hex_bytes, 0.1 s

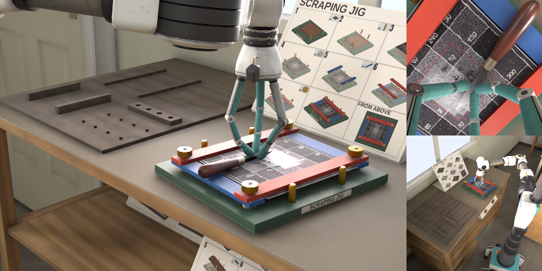R 96 458 1107, -2 100 -2, -74 0 67, 5, tips 0 -12 199, 2 6 198, -7 5 198. Base. Camera 508, 0 36 93, 100 0 0

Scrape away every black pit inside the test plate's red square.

8037EC802806805814FFF800800800800800800800800800804801803
